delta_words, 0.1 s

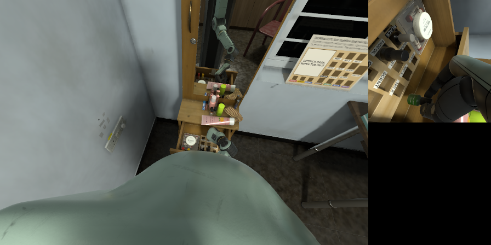R 228 900 441, 49 70 52, -82 17 54, 3, tips 19 41 149, 22 71 151, 8 54 76, -14 51 68. Base. Camera 1005, 0 86 51, 100 0 0

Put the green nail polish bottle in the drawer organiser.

R left 4 up 2 near 8 tipnear 1 cw 10 tipright 1 close 3t502512496i502488496m500499501r500500500 B500500500
